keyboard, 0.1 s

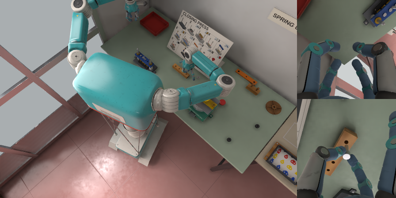R 202 1185 719, 0 100 1, -87 0 -49, 7, tips 0 -10 123, 83 0 119, 0 10 123, -83 0 118. L -158 954 1001, 0 100 0, 69 0 -72, 32, tips 0 23 123, 23 0 123, 0 -22 123, -23 0 123. Base. Camera 1258, -5 92 39, 100 6 0

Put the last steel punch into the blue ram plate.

R> x7 ring 2 0 1 L> x1
